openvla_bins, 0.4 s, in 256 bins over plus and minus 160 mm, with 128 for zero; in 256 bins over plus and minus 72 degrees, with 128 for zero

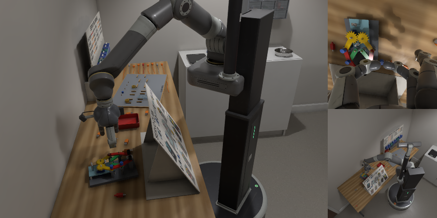R -211 136 1103, 5 88 48, -29 -44 85, 5, tips 0 -16 158, 30 95 176, 0 12 160, -30 95 176. Base. Camera 1611, -4 -87 -50

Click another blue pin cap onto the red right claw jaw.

123 144 108 128 128 128 0 128 128 128 128 128 128 128 128 128 128 128 128 128 128 128
